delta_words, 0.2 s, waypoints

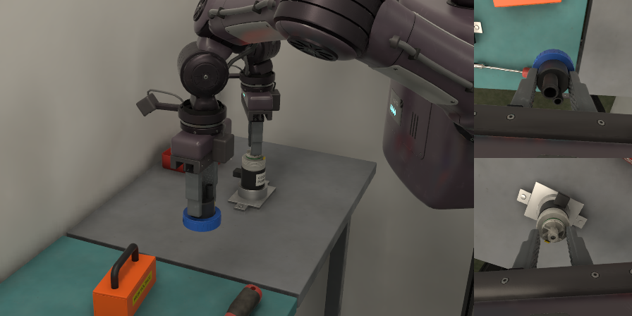R 52 551 1291, 1 100 0, -12 0 99, 34. L -39 493 933, 0 100 0, 40 0 91, 38. Base. Camera 668, 1 41 91, 100 -3 0

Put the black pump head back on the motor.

R left 3 up 26 L right 0 tipaway 0 close 10 B500500500
